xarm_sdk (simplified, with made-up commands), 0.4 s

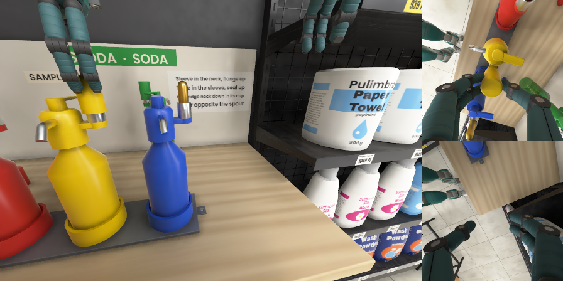R 497 -194 366, 0 1 -100, 98 -18 0, 59, tips 0 -39 145, 12 38 147, -12 37 147. L 461 194 298, 0 0 -100, 87 49 0, 25, tips 0 21 144, 12 -22 146, -12 -21 146. Base. Camera 200 -1 300, 93 -1 -37, -1 -100 0
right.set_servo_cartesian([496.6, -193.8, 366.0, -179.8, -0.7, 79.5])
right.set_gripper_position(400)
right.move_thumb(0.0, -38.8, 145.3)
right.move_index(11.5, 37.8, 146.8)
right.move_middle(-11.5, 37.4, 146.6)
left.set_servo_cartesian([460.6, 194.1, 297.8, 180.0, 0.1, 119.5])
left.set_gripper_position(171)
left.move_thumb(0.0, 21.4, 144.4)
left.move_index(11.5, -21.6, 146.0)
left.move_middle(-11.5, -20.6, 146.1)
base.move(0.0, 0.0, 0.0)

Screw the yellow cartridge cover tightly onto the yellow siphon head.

right.set_servo_cartesian([496.8, -193.6, 366.2, -179.8, -0.7, 79.5])
right.set_gripper_position(402)
right.move_thumb(0.0, -38.8, 145.4)
right.move_index(11.5, 37.3, 146.6)
right.move_middle(-11.5, 37.8, 146.6)
left.set_servo_cartesian([460.6, 193.6, 295.5, 180.3, -0.1, 70.8])
left.set_gripper_position(72)
left.move_thumb(0.0, 1.4, 136.4)
left.move_index(11.5, -5.3, 140.6)
left.move_middle(-11.5, -3.7, 140.1)
base.move(0.0, -0.1, 0.0)
